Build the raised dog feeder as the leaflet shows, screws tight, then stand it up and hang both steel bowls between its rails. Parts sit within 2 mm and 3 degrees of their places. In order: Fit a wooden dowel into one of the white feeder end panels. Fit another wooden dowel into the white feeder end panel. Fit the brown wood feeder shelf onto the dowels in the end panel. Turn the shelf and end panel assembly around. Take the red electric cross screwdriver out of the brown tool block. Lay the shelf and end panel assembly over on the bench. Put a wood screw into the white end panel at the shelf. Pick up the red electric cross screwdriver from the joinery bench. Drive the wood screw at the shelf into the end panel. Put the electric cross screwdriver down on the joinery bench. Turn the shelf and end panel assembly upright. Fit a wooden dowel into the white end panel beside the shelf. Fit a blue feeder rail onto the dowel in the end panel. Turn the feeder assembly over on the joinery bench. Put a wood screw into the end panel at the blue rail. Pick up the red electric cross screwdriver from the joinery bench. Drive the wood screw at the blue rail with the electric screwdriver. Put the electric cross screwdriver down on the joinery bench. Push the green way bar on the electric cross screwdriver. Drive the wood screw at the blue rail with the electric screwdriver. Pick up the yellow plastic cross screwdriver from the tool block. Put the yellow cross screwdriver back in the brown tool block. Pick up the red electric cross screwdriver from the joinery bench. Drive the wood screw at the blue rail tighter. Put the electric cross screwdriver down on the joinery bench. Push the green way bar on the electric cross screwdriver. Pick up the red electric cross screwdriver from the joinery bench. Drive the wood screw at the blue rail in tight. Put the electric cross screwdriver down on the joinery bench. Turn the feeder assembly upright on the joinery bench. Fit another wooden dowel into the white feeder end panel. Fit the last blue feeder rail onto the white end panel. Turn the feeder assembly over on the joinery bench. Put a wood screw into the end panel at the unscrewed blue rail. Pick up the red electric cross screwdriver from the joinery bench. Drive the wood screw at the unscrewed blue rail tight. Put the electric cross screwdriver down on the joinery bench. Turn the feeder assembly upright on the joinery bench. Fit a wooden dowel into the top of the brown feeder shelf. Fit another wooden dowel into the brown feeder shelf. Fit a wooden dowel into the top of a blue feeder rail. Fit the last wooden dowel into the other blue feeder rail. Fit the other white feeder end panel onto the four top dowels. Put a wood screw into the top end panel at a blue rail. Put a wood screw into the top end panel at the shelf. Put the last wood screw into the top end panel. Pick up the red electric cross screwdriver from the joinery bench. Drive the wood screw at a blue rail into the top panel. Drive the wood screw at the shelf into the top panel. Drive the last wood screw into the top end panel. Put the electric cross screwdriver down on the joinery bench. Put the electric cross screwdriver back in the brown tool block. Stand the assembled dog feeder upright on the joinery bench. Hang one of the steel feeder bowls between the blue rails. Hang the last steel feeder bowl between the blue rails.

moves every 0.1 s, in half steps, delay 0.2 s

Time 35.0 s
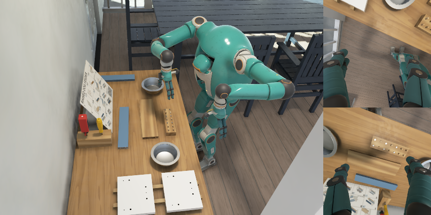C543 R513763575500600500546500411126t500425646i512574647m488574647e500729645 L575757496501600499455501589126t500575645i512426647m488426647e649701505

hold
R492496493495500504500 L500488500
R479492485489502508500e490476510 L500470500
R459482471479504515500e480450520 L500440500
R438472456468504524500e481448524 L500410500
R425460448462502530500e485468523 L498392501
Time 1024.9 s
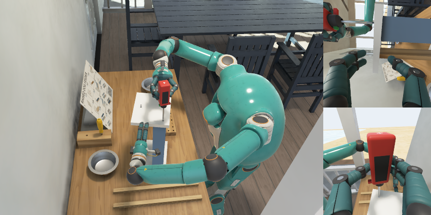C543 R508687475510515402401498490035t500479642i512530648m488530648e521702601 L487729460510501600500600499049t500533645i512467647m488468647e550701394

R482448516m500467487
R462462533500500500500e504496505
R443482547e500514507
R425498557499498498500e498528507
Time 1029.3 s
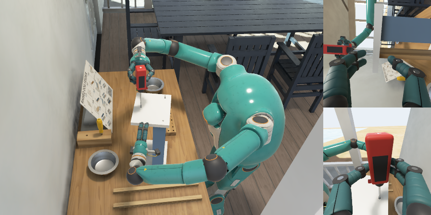C543 R483684496512516402401497488035t500478643i512529647m488530647e521708603 L487729460510501600500600499049t500533645i512467647m488468647e550701394

Rt500534483i500466486m500466487
R496528498
hold
R496528498
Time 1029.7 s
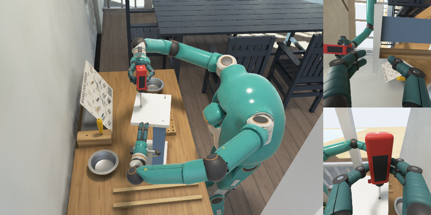C543 R483684496512515402401496488035t500478643i512529647m488530647e521709603 L487729460510501600500600499049t500533645i512467647m488468647e550701394

R496528498
R496528498
hold
R496528498
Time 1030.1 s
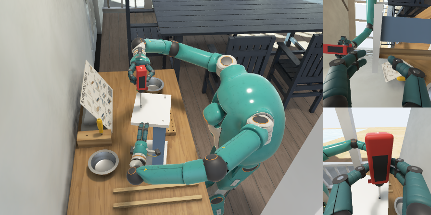C543 R483685496512515402401496488035t500477643i512529647m488529647e521709603 L487729460510501600500600499049t500533645i512467647m488468647e550701394

hold
R496528498
hold
hold
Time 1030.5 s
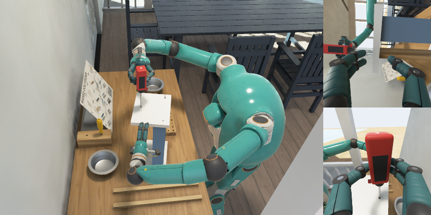C543 R483685496512515402401496487035t500477643i512529647m488529647e521710603 L487729460510501600500600499049t500533645i512467647m488468647e550701394

R498528497
hold
R496528498
hold
